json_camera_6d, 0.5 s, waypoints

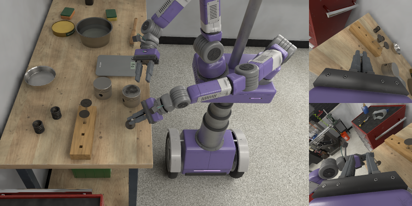R -46 -97 1153, -16 94 -30, -93 -4 37, 34. L -93 71 1190, -86 42 29, -37 -91 20, 8. Camera 1064, 7 -67 -74
{"right": {"position": [-0.046, -0.097, 1.153], "rotation": [-0.334, -0.335, -0.881, -0.930, -0.037, 0.367], "gripper": 0.034}, "left": {"position": [-0.093, 0.071, 1.190], "rotation": [-0.345, -0.068, -0.936, -0.373, -0.905, 0.203], "gripper": 0.008}}

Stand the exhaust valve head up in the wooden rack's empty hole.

{"right": {"position": [-0.061, -0.086, 1.160], "rotation": [-0.604, -0.293, -0.741, -0.782, 0.036, 0.623], "gripper": 0.034}, "left": {"position": [-0.089, 0.065, 1.184], "rotation": [-0.189, 0.274, -0.943, -0.499, -0.854, -0.148], "gripper": 0.000}}
